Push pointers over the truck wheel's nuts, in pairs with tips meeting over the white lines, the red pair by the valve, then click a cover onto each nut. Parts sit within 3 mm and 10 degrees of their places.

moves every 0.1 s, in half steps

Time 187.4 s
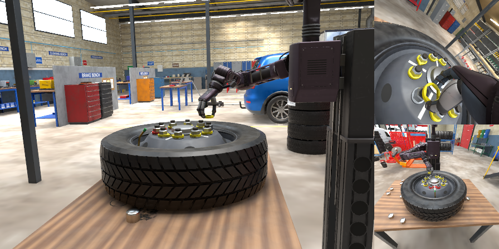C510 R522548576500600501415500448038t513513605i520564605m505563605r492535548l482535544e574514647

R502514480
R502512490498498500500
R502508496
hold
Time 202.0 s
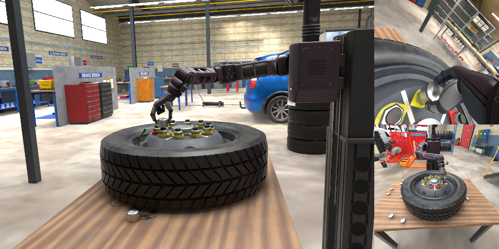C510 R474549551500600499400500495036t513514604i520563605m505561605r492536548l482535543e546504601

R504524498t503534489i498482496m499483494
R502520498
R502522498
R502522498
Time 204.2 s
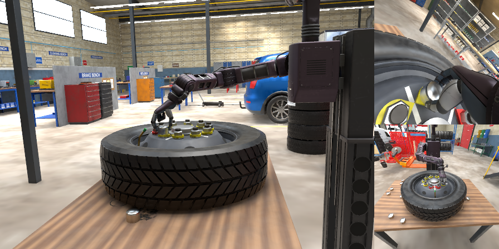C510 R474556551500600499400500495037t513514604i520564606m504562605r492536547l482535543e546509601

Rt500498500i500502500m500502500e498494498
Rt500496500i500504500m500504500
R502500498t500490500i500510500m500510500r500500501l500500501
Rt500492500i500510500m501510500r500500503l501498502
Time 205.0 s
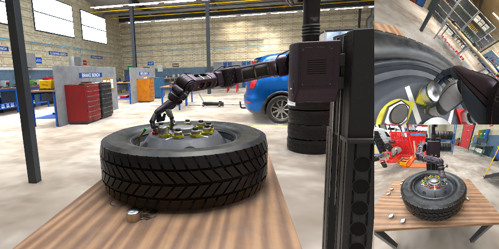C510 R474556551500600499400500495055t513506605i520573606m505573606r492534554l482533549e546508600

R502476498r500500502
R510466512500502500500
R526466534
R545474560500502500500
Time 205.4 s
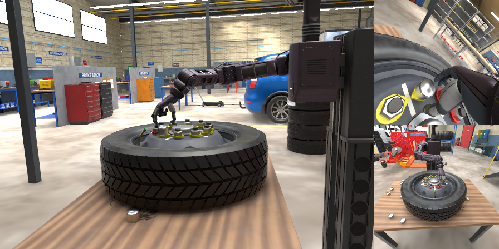C510 R477550555500600499400500496054t512506605i520573606m505573606r492534555l482533550e547506605

R559482581500504500500
R569490593t500497500i500503500m500503500e541478612
R573494597500504498500e549472610
R573496595500504498500t500498500e557478601
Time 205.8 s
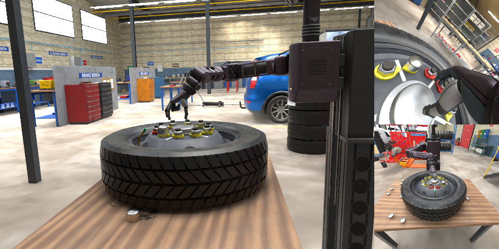C510 R490548574499600499400499499059t512504605i520575606m505575606r492534555l482533550e554503626

R571500595502506498500e565488595
R573502597502508498500
R573500595500508498500
R573500595500510498500
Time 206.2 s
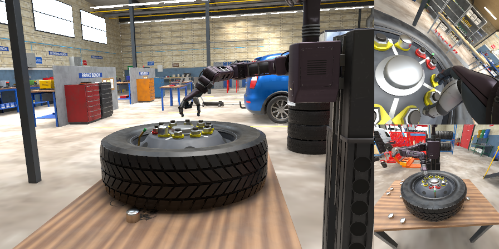C510 R504548594499600499400499504059t512504605i520575606m505575606r492534555l482533550e568501645

R575502593500512498500
R575502591500516498500
R575504591500518498500
R575504591502518498500
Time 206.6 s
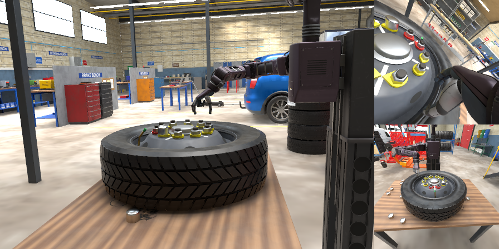C510 R519548613499600499401500515059t512504605i520575606m505575606r492534555l482533550e587501658

R575506591502520498500
R575506589502524498500
R577508589500526498500
R575514589500526500500
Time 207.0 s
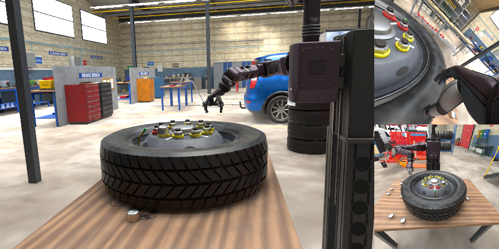C510 R534550632500600500405500531059t512504605i520575606m505575606r492534555l482533550e608500665

R575522587500524500500
R575528585502524498500
R573536583502522498500
R571546581502522498500
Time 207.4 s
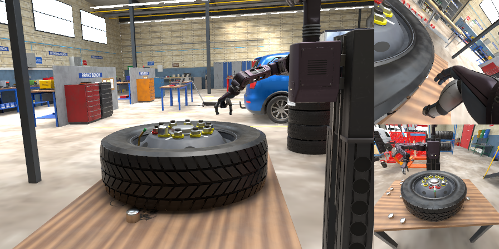C510 R549557650500600500411500546059t512504605i520575606m505575606r492534555l482533550e628497666

R569554579500520500500
R565558573500518500500
R563566569500518500500
R561574567502516500500
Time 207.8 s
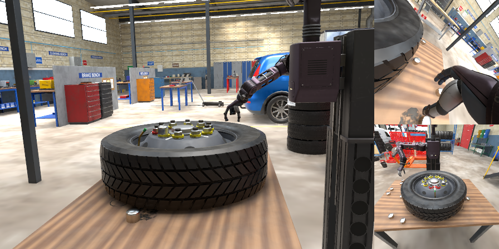C510 R563569665500600500418500557059t512504605i520575606m505575606r492534555l482533550e640493664

R559580563502514500500
R555582559500514498500
R551586558500514498500
R544584550500512500500
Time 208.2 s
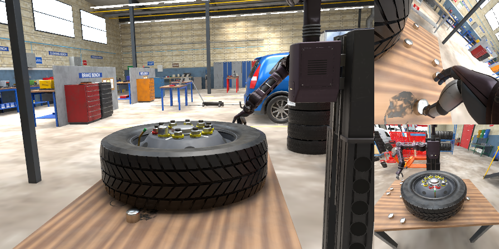C510 R574587678501600500424501565059t512504605i520575606m505575606r492534555l482533550e640494664

R534574536502508500500
R520558520502506500500
R510544510
R504530504
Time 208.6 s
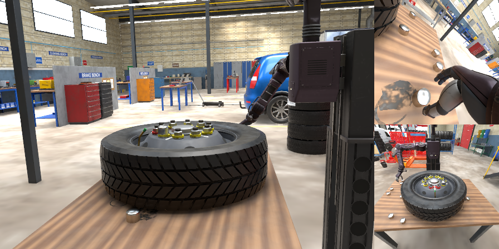C510 R578598682500600500426500567059t512504605i520575606m505575606r492534555l482533550e634499665

R502518500
R500508500
R498502498
hold
hold
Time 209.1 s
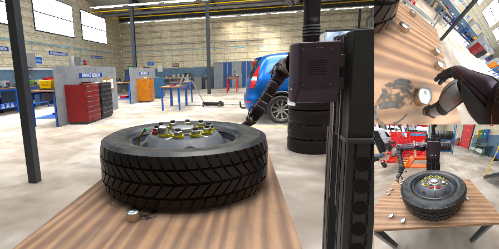C510 R578600682500600501426500567059t512504605i520575606m505575606r492534555l482533550e632500665

hold
hold
R496500498
hold
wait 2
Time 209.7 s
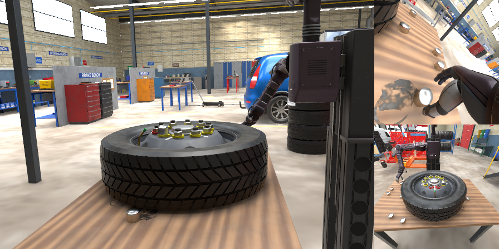C510 R577600682500600501426500567059t512504605i520575606m505575606r492534555l482533550e632500665

R498508498
R498520500
R498532500
R498536500
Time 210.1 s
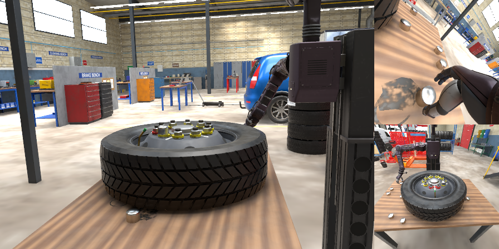C510 R577605682500600500426500567059t512504605i520575606m505575606r492534555l482533550e629502665

R498532500
R500526498t500505500i500496500m500494500
R500518498t500511500i500490500m500488500
R500512498t500511500i500490500m500488500
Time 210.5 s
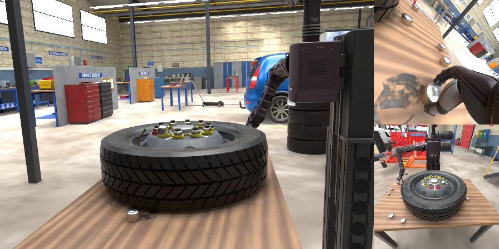C510 R577610682500600500426500567045t512511605i520569606m505567606r492534555l482533550e625506665

Rt500510500i500490500m500487500
Ri500489500m500497500
Rt501503500i500499500m500499499
Rt501509499i499499499m500498498r500500498l500501498
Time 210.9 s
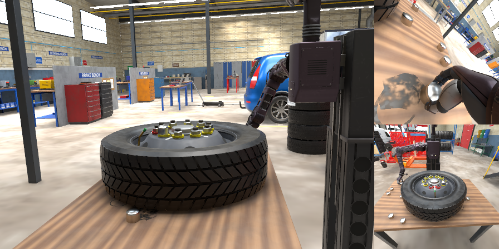C510 R577610682500600501426500567040t512512605i520564606m505564606r492534555l482533550e624507665

Rt501513498i499498499m500495498l501500498
Rt501511498i499496499r500500498l501500498
Rt501513498i500492499m500492499r500500498l501501498
R500492498r500500498l501500498
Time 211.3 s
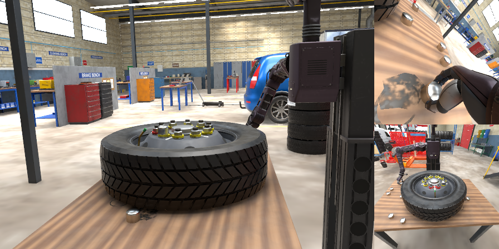C510 R577610682500600500426500567038t513514605i520565606m505563606r492534553l483534547e624507665

R500482498m500492498r500500498l500500498
R498466498i499493499r500500498l500500498
R496450496
R494434488498494500500r500500498l500500498
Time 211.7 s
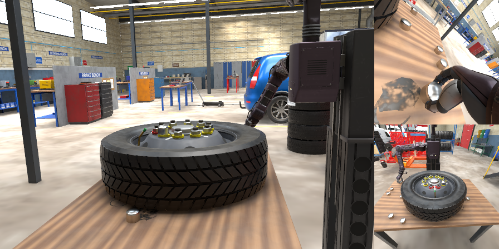C510 R577603682500600501426500567038t513514605i520564606m505563605r492534550l482534545e628503665

R486422476498484500500
R476418464500476500500r500500498l500501499
R470420458500470500500
R468424454500468500500
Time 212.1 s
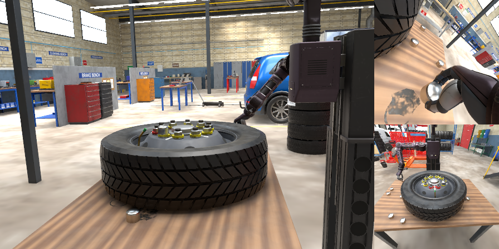C510 R573588676500600500417500556038t513513605i520564606m505563605r492534548l482534543e638496664

R468426452500466500500r500501499l500501499
R468428452500466500500
R468430452500466500500
R468434450500466500500
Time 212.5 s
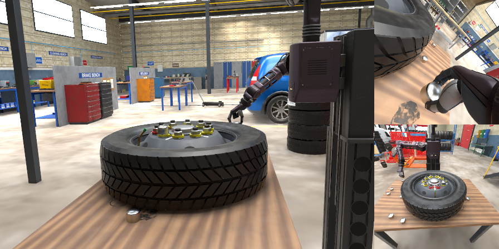C510 R565572665500600501405500532038t513513605i520564606m505563605r492535548l482535543e642490663

R467436448500466500500r499501499
R467440448500466500500e500490500
R467442446500466500500e498498500
R467446442500466500500
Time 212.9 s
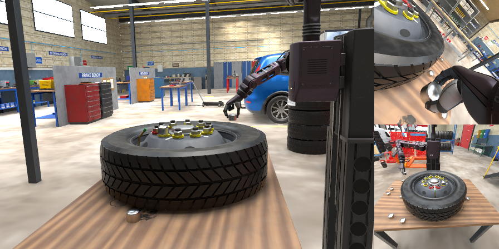C510 R559560655500600501400500510038t513513605i520564606m505563605r491536547l482535542e642488663

R469450438500466500500
R467450436498466500500
R469456432498466500500
R469462430500466500500
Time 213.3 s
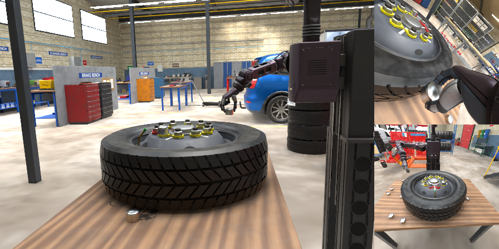C510 R554551644500600500401500489038t513513605i520564606m505563605r491536547l482535542e638489664

R471468428500466500500
R471472424500466500500
R473478418498466500500
R473484416498466500500
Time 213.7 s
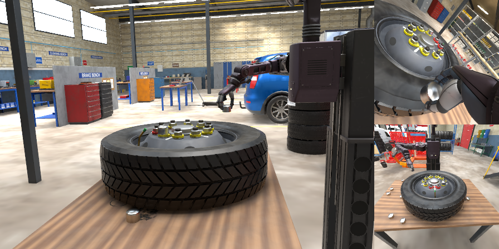C510 R547545627500600500407500462038t513513605i520564606m505563605r491536547l482535542e629495666

R473486414500466500500
R471490412500468500500
R471492412500468500500
R469492412500466500500e412528487
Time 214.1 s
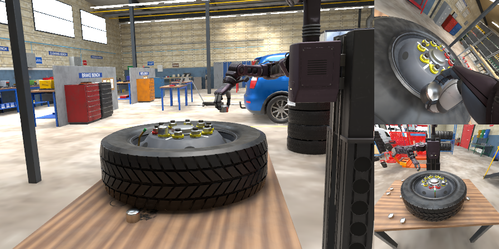C510 R542543610500600500419500442038t513513605i520564606m505563605r491536547l482535542e614503665

R469492414500466500500e412526481
R467494414498466500500
R467496414498466500500
R465496414500468500500
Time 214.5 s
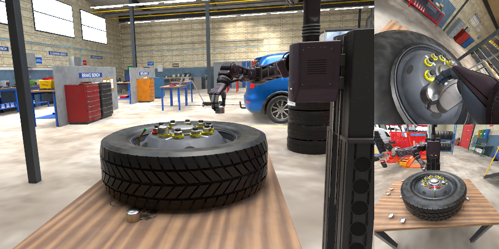C510 R535542593500600500435500424038t513513605i520564606m505563605r491536547l482535542e595508660

R465498414500466500500
R463498414500466500500
R463500416500468502500
R461502414500468502500
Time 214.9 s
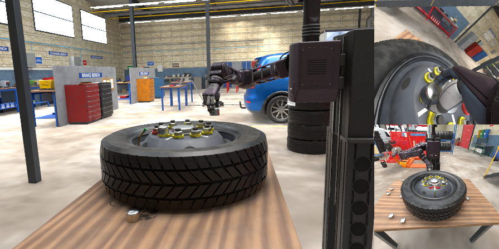C510 R527542576500600500455500411038t513513605i520564606m505563605r491536547l482535542e577513650

R461504416500466500500
R465506422500468500500
R471508432500474502500
R479512448498482502500e466502458
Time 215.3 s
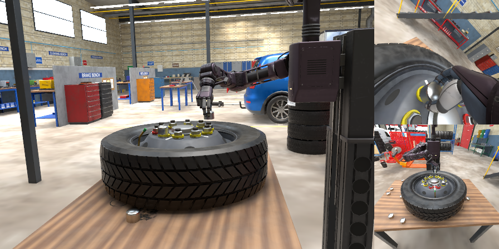C510 R520544561500600500474500403038t513513605i520564606m505563605r491536547l482535542e564515636

R488512466498488502500
R494512482500492502500
R498510492
R500506496500500500500
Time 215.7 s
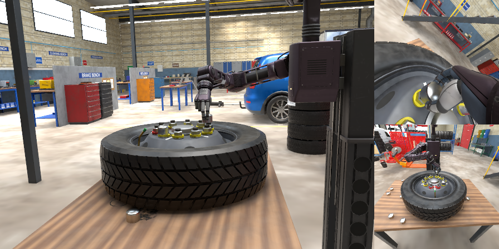C510 R519546558500600500479500402038t513513605i520564606m505563605r491536547l482535542e561515632

hold
R502500498
Rt500513498
R502500498
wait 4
R504500498
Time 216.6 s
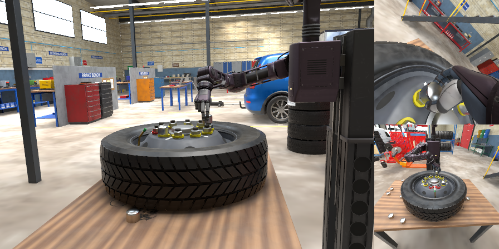C510 R519547558500600500478500402038t512513605i520564606m505563605r491536547l482535542e561516632

hold
hold
hold
R500508496t501522495i499489498m500490497r500500501l500500501
R500516494t502532489i498484496m499484495
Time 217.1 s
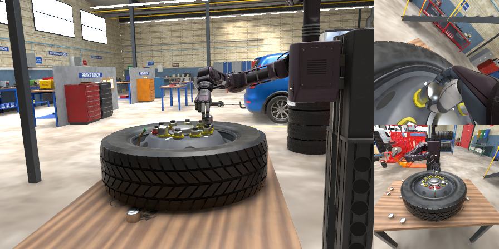C510 R519548558500600500478500402037t512514605i520564605m506563605r491536547l482535543e561516632

R500522494t503534489i498483496
R500520496t503534488i498482496m499482494r500500499
R500520498l500500499
R502520498
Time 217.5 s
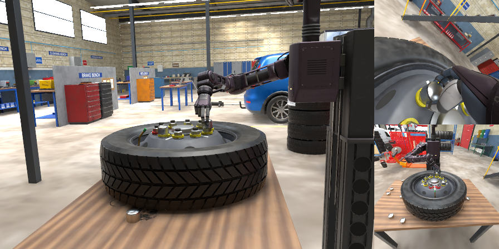C510 R519552557500600500478500402036t512515604i520564605m505563605r491536547l481535543e562518632

R502522498
R502522498
R502522498
R502520498
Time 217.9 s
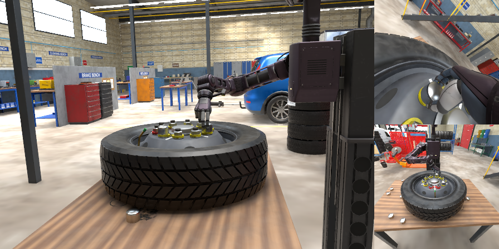C510 R519556557500600499478499402036t511515604i520564605m505562605r491536547l481535542e562520632

R502524498
R502530498
R502530500
R502524500
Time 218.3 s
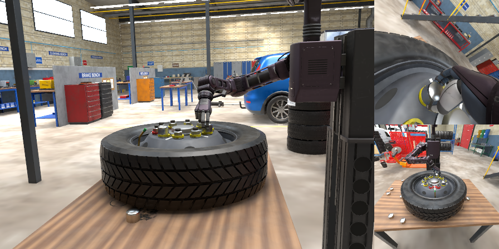C510 R519557557499600499478499402036t510514604i520563605m504562605r491536547l481535542e563521631

R502514500
R502502500
R502496500
R502490500
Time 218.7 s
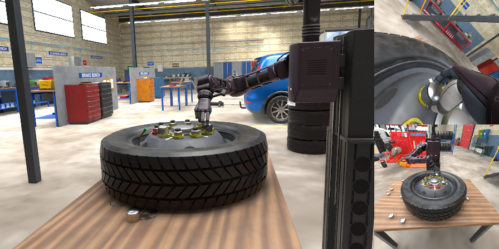C510 R519556557500600499478499402036t511514604i520563605m504562605r491536547l481535542e562521632

R502490500
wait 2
R504496498t502518496i499490498m500490497
R504500498t500499500i500499500m500499500
Rt500498500i500502500m500502500
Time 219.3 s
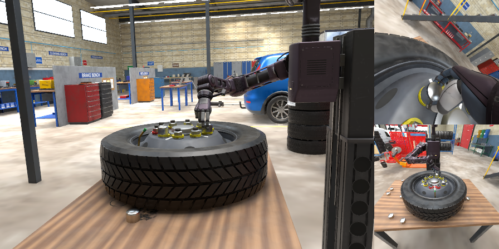C510 R519556557500600499478499402038t511513604i520564606m504563606r491536547l481535542e563521632

Rt500496500i500504500m500504500
Rt501490500i500510500m500510500r500500501l500500501
Rt501492500i500510500m500510500r500499505l501498504
Rt501496500i500504500m501505500r500499504l501499503
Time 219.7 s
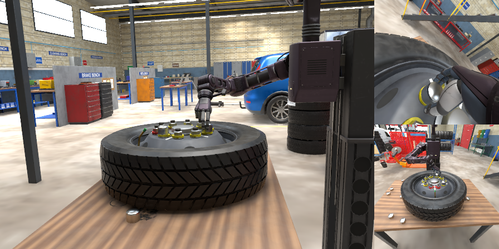C510 R519556557500600500478500402055t511505604i520573606m504572606r491535548l481535544e563521632

Rt501501500l501499504
Ri500498500r500498503
R500492498l500500502
R500478498r500499503
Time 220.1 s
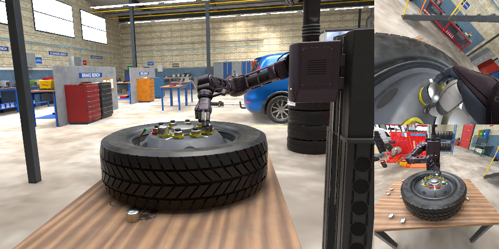C510 R519555557500600500478500402055t512506604i520573606m505573606r492533553l482534548e562520632

R510468508l500500501
R528468528502498500500l500500501
R549474552500496500500r500501501
R565482569500494500500l500500501
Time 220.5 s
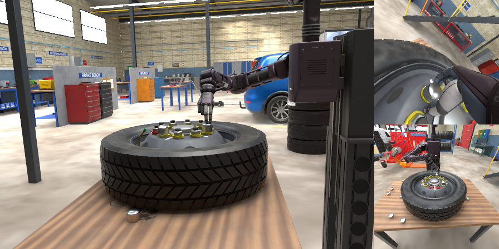C510 R523549563500600500479500402055t512506604i520573606m505573606r492533555l482534549e566518637

R575490583500494498500t500498500i500502500m500502500
R577496585
R577498583500494498500e593476573
R577500583502494498500l501499500e597472565
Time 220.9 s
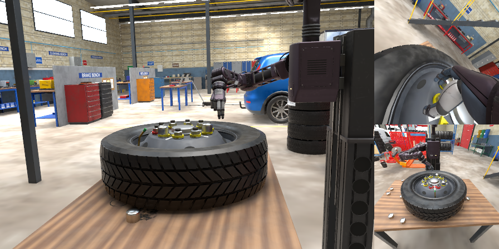C510 R538548580500600500483500401058t512504604i520575606m505575606r492534555l482534549e583515652

R579502583502494498500
R581504581500494498500
R583506579500492498500l500500501
R585508577500492498500
